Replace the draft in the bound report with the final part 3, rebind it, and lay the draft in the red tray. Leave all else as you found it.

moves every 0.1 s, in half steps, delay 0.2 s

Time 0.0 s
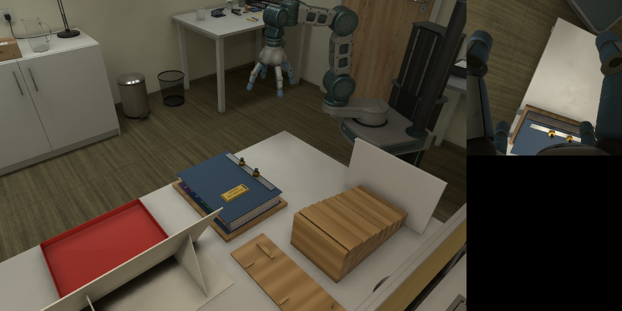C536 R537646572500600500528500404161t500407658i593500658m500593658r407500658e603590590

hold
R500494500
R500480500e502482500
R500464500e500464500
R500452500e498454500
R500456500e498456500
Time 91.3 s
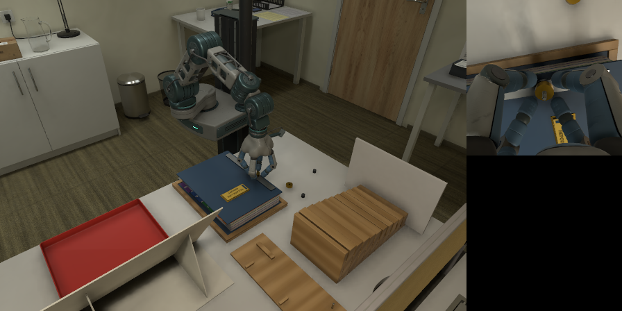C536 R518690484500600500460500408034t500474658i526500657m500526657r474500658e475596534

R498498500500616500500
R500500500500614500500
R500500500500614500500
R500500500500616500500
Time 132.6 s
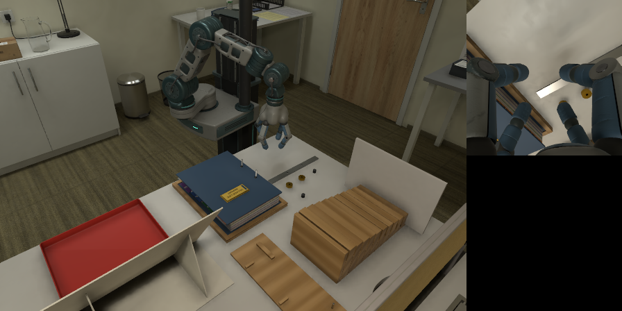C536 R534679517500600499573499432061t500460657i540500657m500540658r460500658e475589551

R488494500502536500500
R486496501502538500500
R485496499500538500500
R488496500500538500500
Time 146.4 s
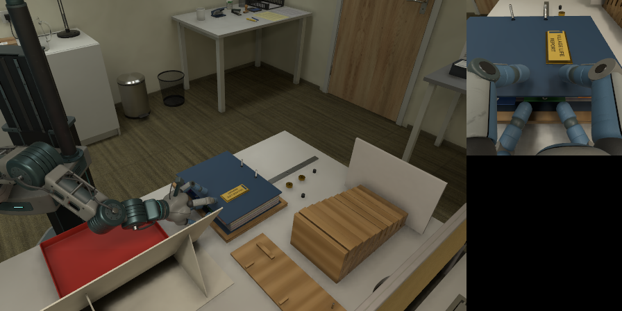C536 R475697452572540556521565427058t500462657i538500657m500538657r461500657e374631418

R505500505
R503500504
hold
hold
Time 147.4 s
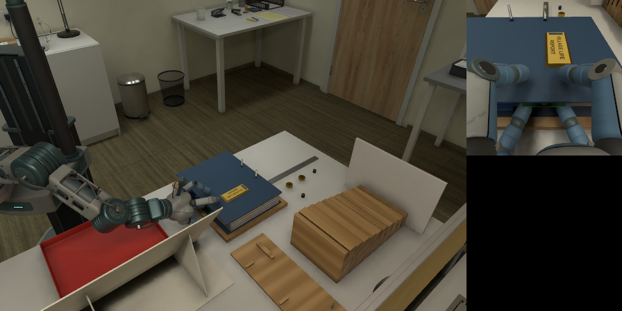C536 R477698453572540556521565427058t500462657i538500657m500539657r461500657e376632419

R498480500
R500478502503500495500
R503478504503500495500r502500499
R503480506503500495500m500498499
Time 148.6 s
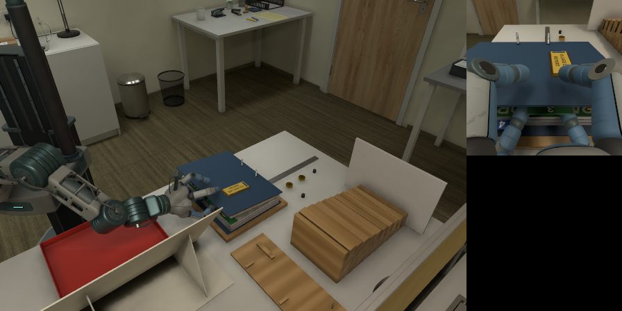C536 R477690457576526559529568433060t500462657i538500657m500541657r460500657e375633419

R505496534505498493500m500494499
R505496534505498495500
R504496530505498495500m500494499
R503494526r504500499
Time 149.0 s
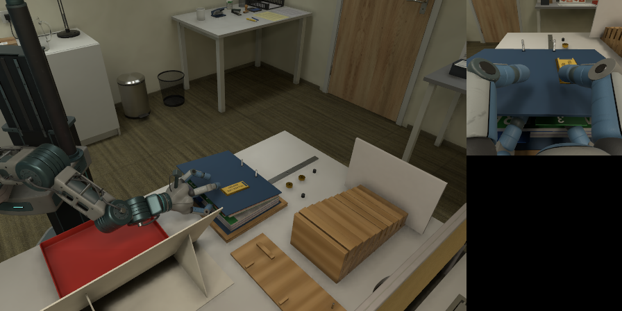C536 R478690462578520560532569435060t500462657i538500657m500540657r461500658e377635422

R504494520503500495500
R502496512
R503496506t500505500i494500500m500498499r502500499
Rt500511500i488500500m500499500r501500500
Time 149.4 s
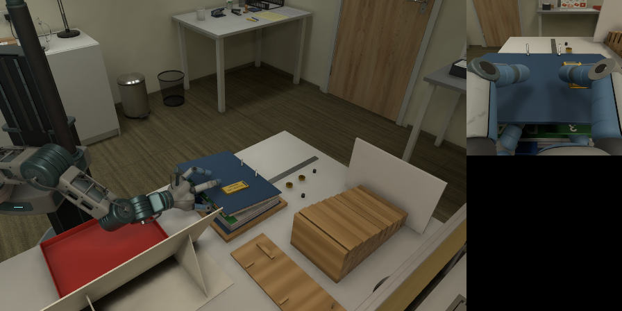C536 R479690466578517560534569436059t500462657i538500657m500539657r462500658e378636423

Rt500511500m500501500r501500500
Rt500502500i499500500m500499500
Rt500503497i491500495m500485495r515500495
Rt500514492i475500486m500467487r533500486
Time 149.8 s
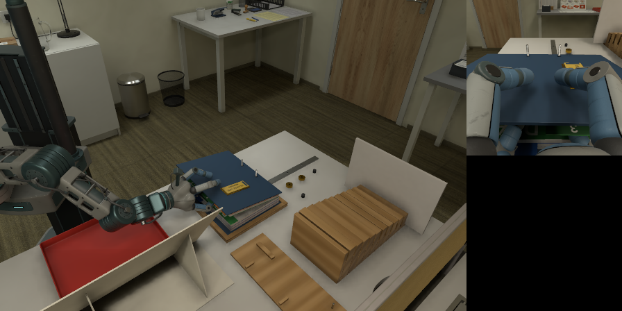C536 R479690466578517560534570437051t500470657i530500657m500540657r461500658e378637423

Rt500526484i460500472m500452473r548500472
Rt500524485i464500474m500456472r545500471
Rt500519489
Rt500518490r542500473
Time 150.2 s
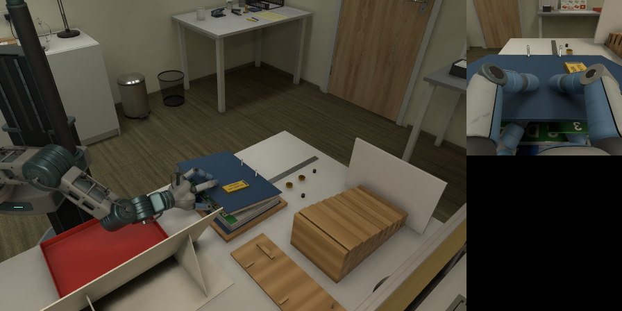C536 R479690467578516560534570437034t500478653i521500653m500531655r470500655e378637424

hold
hold
R498496500507500493500
R498496500511500486500
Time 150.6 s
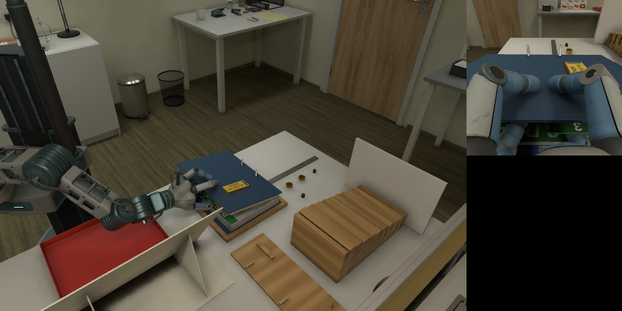C536 R479690467578517560534569437032t500479652i520500653m500530655r470500655e378636424

R498496500515500483500
R498492500515500481500
R498490500515500481500
R498490498515500483500
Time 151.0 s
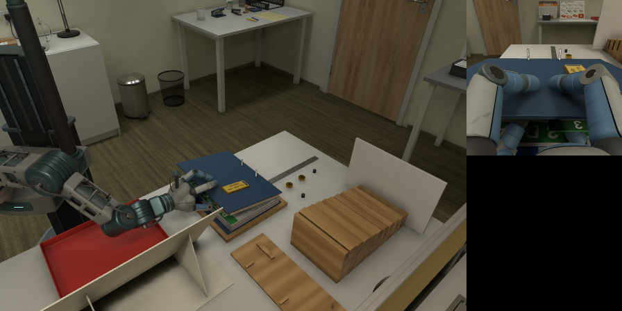C536 R479690467579509561539570440033t500478652i521500653m500530654r470500655e379642423

R496490499513500483500t500519488i464500473m500460475r540500474
R496490499511500486500
R498490500508500488500
R498492500
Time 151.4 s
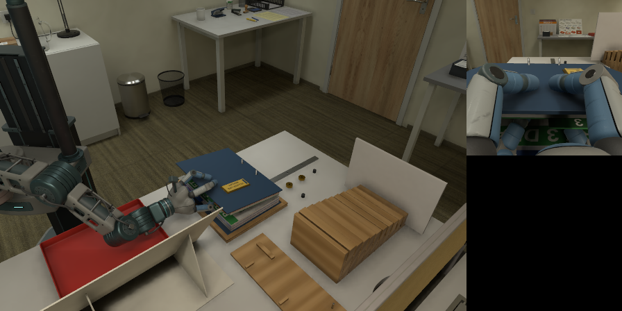C536 R479689466579497561545571446033t500478653i521500654m500530654r471500654e379650422

hold
hold
hold
R498490502
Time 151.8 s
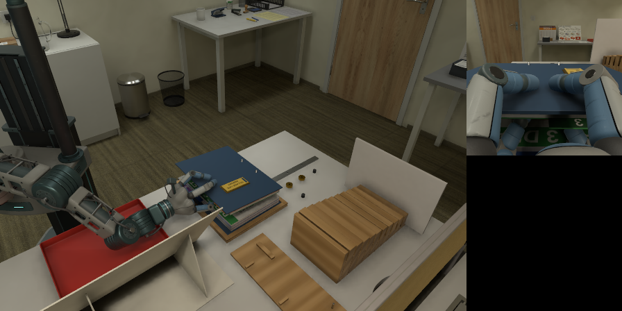C536 R479689466579493561547570447033t500478653i521500654m500530654r471500654e379652422

R500488502
R500482500
R500480500i464500472m501460475
R498474500
R498468500505500495500
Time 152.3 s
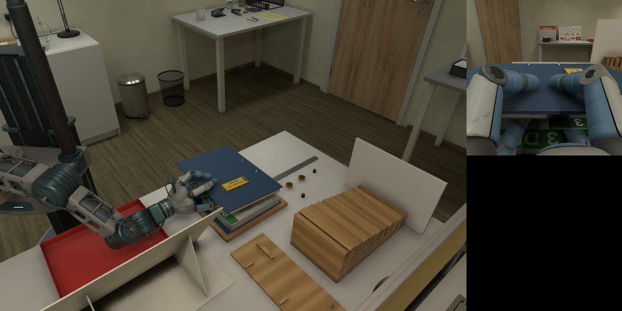C536 R479688466579493561547570447033t500478653i521500654m500530654r471500654e380651422

R498464500507500493500
R498462498m501460475
R498468500i464500471m501460475
R498476502m501460475r540500475
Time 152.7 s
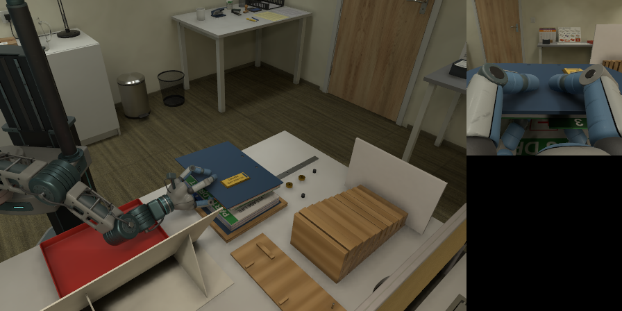C536 R479683466579492561548571447033t500478653i521500654m500530654r471500654e379648422

R498486502m502460475
R498490502505500493500m502460475
Rm502460475
R498494500m502460475
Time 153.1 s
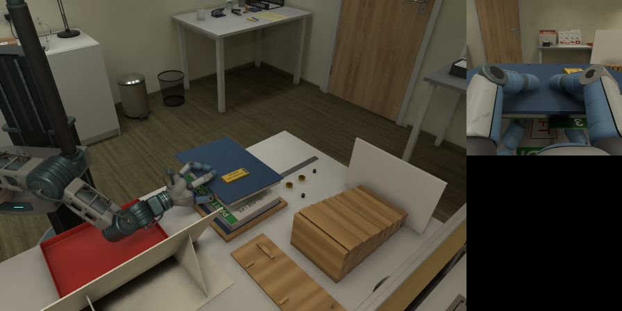C536 R479679466579492561548571448033t500478653i521500654m500530654r471500654e379645422

Rm502460475
Rm502460475
Ri463500470m502460475
R498486500m502460475
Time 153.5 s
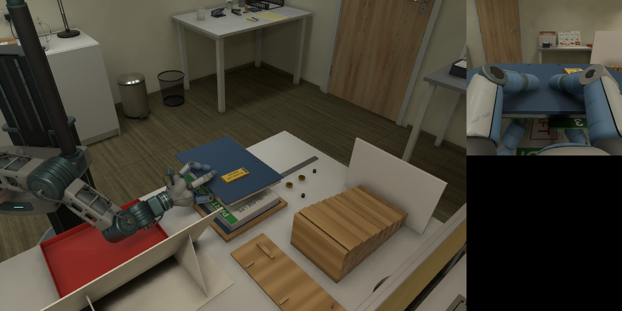C536 R479679466579491561548570448033t500478653i521500654m500530654r471500654e379645422

R496476499t500519489m502460475
R491458498503504495500m502460475
R485440495504510497500m502460475
R478420492502516498500m502460475e456414515
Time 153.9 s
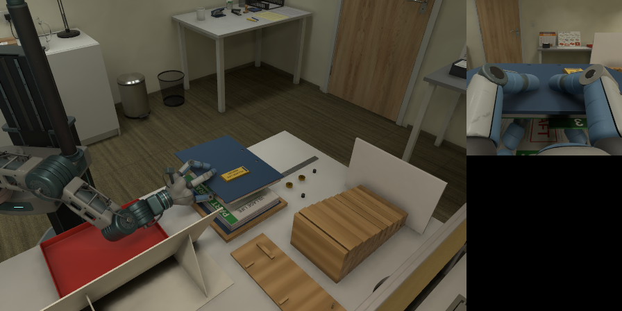C536 R479677466579491561548570448033t500478653i521500654m500530654r471500654e378644422

R471410487502520498500m502461475e443398519
R467414486502522498500m502461475e439400524
R466428484502520498500m503461475e443408523
R471452487502516498500m503461475e455438519
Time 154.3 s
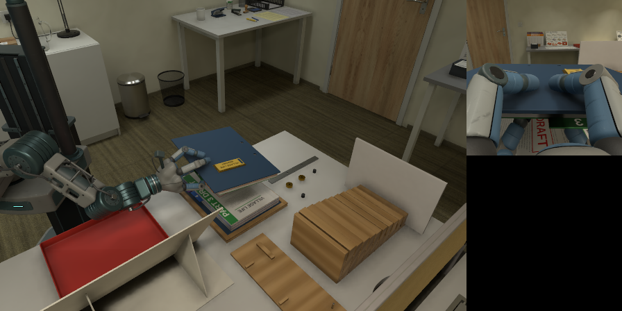C536 R474662463586493550540571442033t500478653i521500654m500530654r471500654e370626424

R480466490501512496500m503461475e468460514
R489478496503508495500i463500469m503461475
Rm503461475
R500492500503500493500m503461475
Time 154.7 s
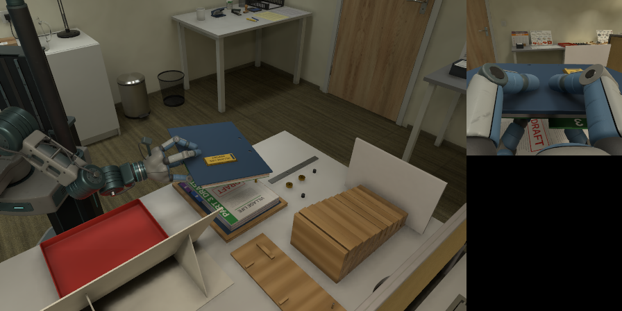C536 R469654460592495540531571437033t500478653i521500654m500530654r471500654e360611428

Rm503461476r539500476
R500492500501500494500m503461476
R500492502m503461476
Rm503461476
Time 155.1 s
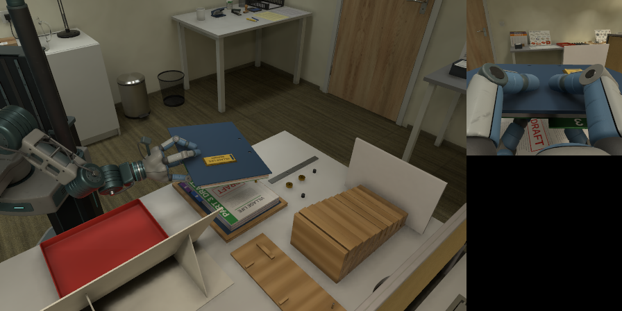C536 R469653460592495539531571437033t500478653i521500654m500530654r471500654e360610428

R498494500m503461476
Ri462500468m503461476
R496492501m503461476
R496490501m503461476
Rm503461476
